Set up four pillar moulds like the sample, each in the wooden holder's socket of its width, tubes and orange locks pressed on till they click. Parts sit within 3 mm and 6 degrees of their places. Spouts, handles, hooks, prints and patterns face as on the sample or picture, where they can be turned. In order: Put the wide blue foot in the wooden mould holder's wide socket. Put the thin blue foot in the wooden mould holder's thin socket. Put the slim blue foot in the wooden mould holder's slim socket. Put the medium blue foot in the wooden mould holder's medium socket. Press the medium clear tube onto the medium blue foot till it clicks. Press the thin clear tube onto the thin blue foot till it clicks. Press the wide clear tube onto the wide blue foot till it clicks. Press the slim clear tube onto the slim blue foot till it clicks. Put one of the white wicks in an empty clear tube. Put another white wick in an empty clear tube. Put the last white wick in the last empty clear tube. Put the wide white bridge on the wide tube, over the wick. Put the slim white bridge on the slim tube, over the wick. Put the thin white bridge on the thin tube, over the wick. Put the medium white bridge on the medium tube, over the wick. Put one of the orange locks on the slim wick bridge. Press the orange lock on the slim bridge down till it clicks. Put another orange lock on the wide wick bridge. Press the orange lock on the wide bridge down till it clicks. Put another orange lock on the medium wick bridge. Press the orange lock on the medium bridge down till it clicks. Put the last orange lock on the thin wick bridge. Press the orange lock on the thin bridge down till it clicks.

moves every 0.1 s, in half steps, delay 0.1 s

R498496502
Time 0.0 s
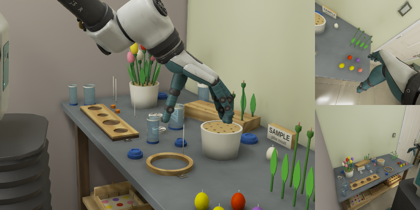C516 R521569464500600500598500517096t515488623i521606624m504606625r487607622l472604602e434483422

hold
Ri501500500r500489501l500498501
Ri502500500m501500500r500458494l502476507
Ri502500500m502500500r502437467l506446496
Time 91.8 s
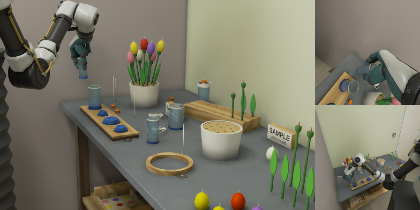C516 R431586669516598511448499585023t515528624i524566625m505567625r490542556l478542551e404576586

R540486447498538500500
R540496447498538500500
R540506447498536500500
R540514449500536498500
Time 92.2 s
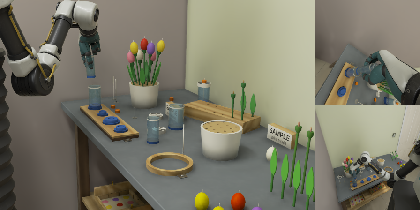C516 R440584657518598505473500596023t515528624i524566625m505567625r490543556l478542551e409578576

R538532453500534498500t502532487m501482492
R532552456500532500500
R529572460498528500500
R527582466500524498500
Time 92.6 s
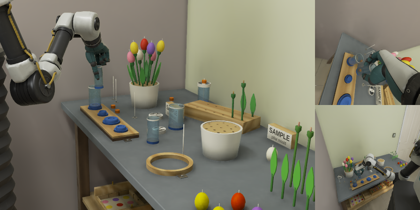C516 R448593647518598501498500600024t514528624i524566625m507567625r490543556l478542551e413581561

R518570475500518498500
R509552487500510500500t504531487i497486495
R502526496500504500500
R498508500
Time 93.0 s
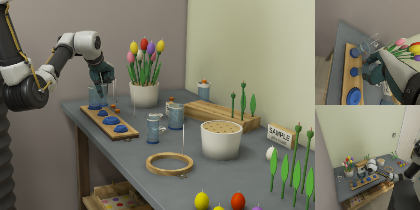C516 R452607643518598499509500600024t514528624i524566625m507567625r490543556l478542551e411582551

hold
Rt503529489i499487496m499484493
Rt502523493i499490498m499487495r500501499
hold
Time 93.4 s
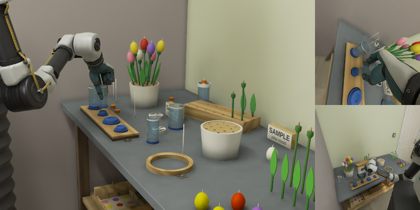C516 R452607643519598499509500600024t515527624i524565625m507567625r490543556l478542551e410582551

Ri498490497
hold
hold
Rt503525492
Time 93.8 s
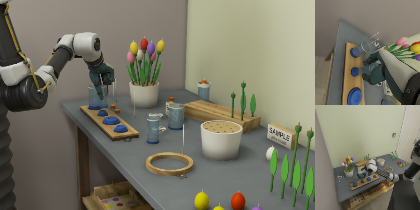C516 R452607643519598499509500600024t514527624i524565625m506567625r490544556l478542551e410582551

Rt503526491i498489497m499486495
R498498502t503527490m499486494
Rm500485494
Rt504527490i498488496
Rt504528490i498487496
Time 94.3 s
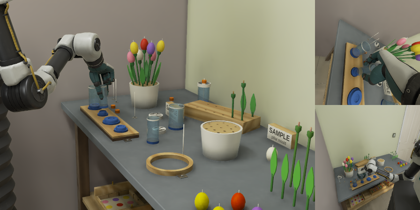C516 R452607643519598499509500600024t515528624i524566625m505567625r490544556l478542551e410582551

Ri498486495m499484493
R498500500502500502500t503529488
R498504498503500508500t503530488
R498510498503500510500
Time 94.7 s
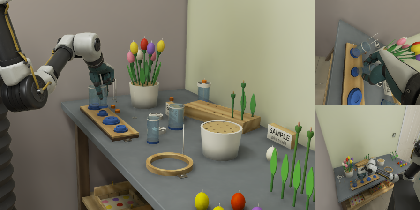C516 R452607643518598499509499600023t515527624i524565625m505566625r490544556l478542551e411582551

R498516498
R496518500
R496516502
R498512500
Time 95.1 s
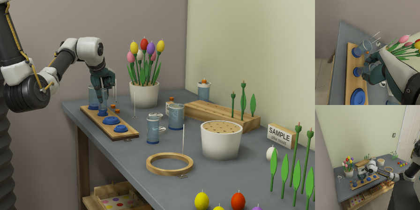C516 R452611642513599500509498600023t516528624i525566625m505567625r490544556l478542551e412581548

hold
hold
Rt502529489
hold
